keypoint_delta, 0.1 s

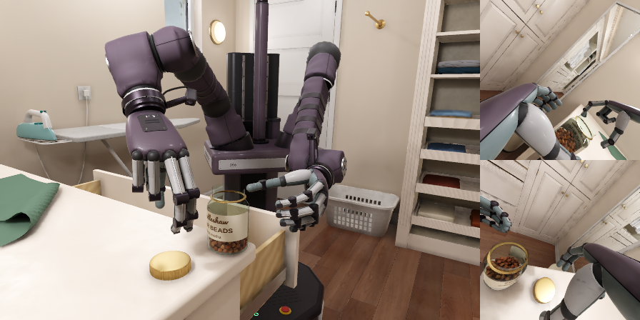R -104 185 460, 0 100 0, 51 0 -86, 85, tips 15 -8 140, 24 92 140, 6 92 140, -9 32 70, -22 32 63. L 51 192 553, -91 12 -40, -40 0 92, 98, tips 15 15 139, 21 -99 141, 4 -98 140, -13 -99 136, -28 -102 121. Camera 1134, 0 22 97, 100 -1 0

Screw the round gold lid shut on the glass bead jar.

R499519495503500494498499502t500500500i500500500m500500500r500500500l500500500 L500500500502500496498500504t500500500i500500500m500500500r500500500l500500500
